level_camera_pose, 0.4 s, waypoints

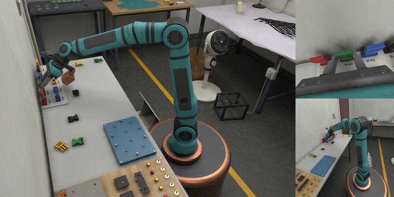R -528 710 1043, -65 70 -30, -41 1 91, 46. Base. Camera 1632, 2 60 80, 100 -4 0
R368677511435570470459501591046 B500500500

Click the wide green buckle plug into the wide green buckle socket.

R368680511435569470459501591036
